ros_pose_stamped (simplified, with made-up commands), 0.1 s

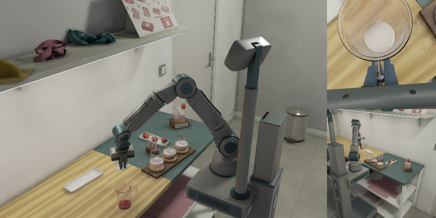R 469 330 138, 20 -16 -97, -63 -77 0, 8. Base. Camera -399 1248 1015, 51 -76 -42, -84 -55 -2
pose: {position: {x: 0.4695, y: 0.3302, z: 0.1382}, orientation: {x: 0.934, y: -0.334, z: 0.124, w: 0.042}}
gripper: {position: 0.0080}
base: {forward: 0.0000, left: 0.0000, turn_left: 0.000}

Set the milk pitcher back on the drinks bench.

pose: {position: {x: 0.4818, y: 0.3579, z: 0.0958}, orientation: {x: 0.936, y: -0.311, z: 0.158, w: 0.052}}
gripper: {position: 0.0000}
